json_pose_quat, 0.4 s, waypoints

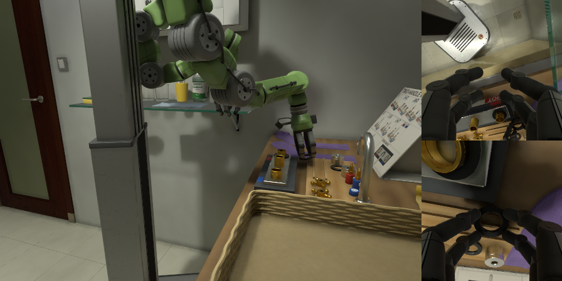R 515 59 47, 20 -8 -98, 21 98 -3, 30, tips 18 -22 146, 18 24 146, -18 23 146, -18 -24 146. L 244 171 190, 0 0 -100, 70 71 0, 24, tips 18 20 147, 18 -20 147, -18 -20 147, -18 20 147. Base. Camera 92 -827 345, 8 96 -26, 100 -8 -1
{"right": {"position": [0.515, 0.059, 0.047], "rotation": [0.107, 0.105, 0.988, -0.028], "gripper": 0.030, "thumb": [0.018, -0.022, 0.146], "index": [0.018, 0.024, 0.146], "middle": [-0.018, 0.023, 0.146], "ring": [-0.018, -0.024, 0.146]}, "left": {"position": [0.244, 0.171, 0.190], "rotation": [0.001, -0.381, -0.925, 0.000], "gripper": 0.024, "thumb": [0.018, 0.020, 0.147], "index": [0.018, -0.020, 0.147], "middle": [-0.018, -0.020, 0.147], "ring": [-0.018, 0.020, 0.147]}, "base": [0.000, 0.000, 0.000]}

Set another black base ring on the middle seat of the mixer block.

{"right": {"position": [0.509, 0.058, 0.080], "rotation": [0.093, 0.105, 0.990, -0.013], "gripper": 0.015, "thumb": [0.018, -0.018, 0.145], "index": [0.018, 0.015, 0.144], "middle": [-0.018, 0.015, 0.144], "ring": [-0.018, -0.015, 0.143]}, "left": {"position": [0.244, 0.170, 0.190]}}
